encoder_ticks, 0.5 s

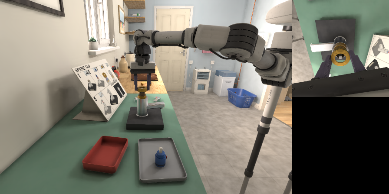R joints -39 112 96 75 67 89 -140, 839 5 173, 1 0 -100, 97 26 1, 47. Torso joints 671. Camera 766 718 383, 7 -94 -34, -100 -8 1
1602,3324,3144,2905,2816,3063,458,47,671

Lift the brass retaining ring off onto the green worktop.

1714,3327,3125,2835,2818,3109,624,38,671
